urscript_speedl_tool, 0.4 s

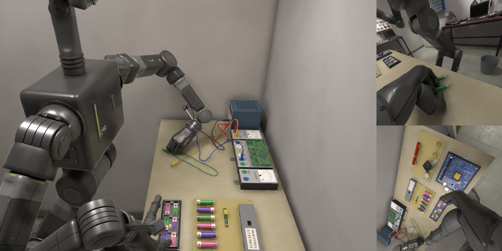R -59 584 501, 34 29 90, 17 92 -36, 96, tips 15 -12 123, 21 106 124, 4 106 125, -13 107 122, -28 104 102. L -71 835 1147, -42 90 11, 58 17 80, 9, tips 17 -30 106, 18 -64 108, 7 -44 74, -10 -40 66, -21 -39 60. Base. Camera 835, 0 52 85, 100 -1 0

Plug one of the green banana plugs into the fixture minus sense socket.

speedl(in_tool([0.000, 0.000, 0.000, 0.00, 0.00, 0.00]), a=5) # right
rq_move(0) # right
set_thumb([0.000, 0.000, 0.000]) # right
set_index([0.000, 0.000, 0.000]) # right
set_middle([0.000, 0.000, 0.000]) # right
set_ring([0.000, 0.000, 0.000]) # right
set_little([0.000, 0.000, 0.000]) # right
speedl(in_tool([-0.001, 0.002, 0.001, 0.00, 0.00, 0.00]), a=5) # left
rq_move(255) # left
set_thumb([0.000, -0.010, 0.000]) # left
set_index([0.004, 0.017, 0.001]) # left
set_middle([0.000, 0.000, 0.000]) # left
set_ring([0.000, 0.000, 0.000]) # left
set_little([0.000, 0.000, 0.000]) # left
set_base([0.000, 0.000, 0.000])
